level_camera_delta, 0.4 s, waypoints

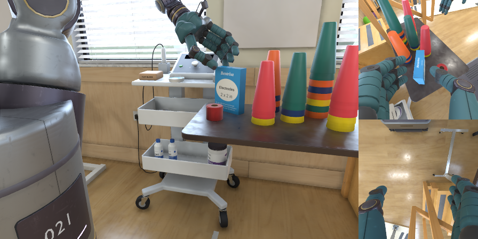R 373 199 309, 0 100 0, 30 0 95, 202, tips 0 -119 232, 37 116 235, 0 116 235, -37 116 235. L 154 102 980, 59 66 -48, -71 13 -69, 74, tips 0 53 232, 37 -50 235, 0 -50 235, -37 -49 235. Camera 1102, -1 33 95, 100 3 0

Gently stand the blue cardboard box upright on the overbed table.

R500500500500500500500 L461439545499501500501t500500500i500500501m500500500r500500500
